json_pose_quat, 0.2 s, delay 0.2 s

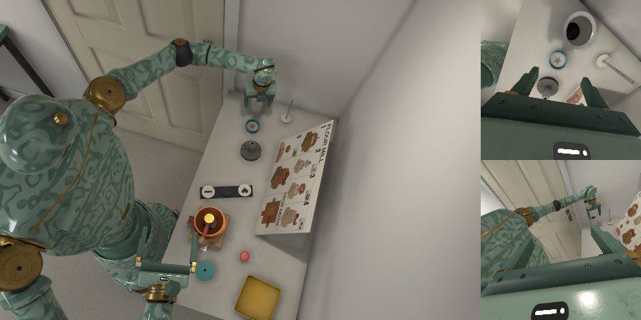R 373 -75 434, -23 97 -7, 96 21 -18, 110. L 465 550 159, 0 0 -100, 94 33 0, 82. Base. Camera 535 -202 1260, -6 41 -91, 96 27 6
{"right": {"position": [0.373, -0.075, 0.434], "rotation": [0.571, -0.505, -0.528, -0.374], "gripper": 0.110}, "left": {"position": [0.465, 0.550, 0.159], "rotation": [0.001, -0.577, -0.817, 0.001], "gripper": 0.082}, "base": [0.000, 0.000, 0.000]}

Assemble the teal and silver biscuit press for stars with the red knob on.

{"right": {"position": [0.372, -0.075, 0.434]}, "left": {"position": [0.456, 0.609, 0.174], "rotation": [0.004, -0.204, -0.979, -0.002]}}
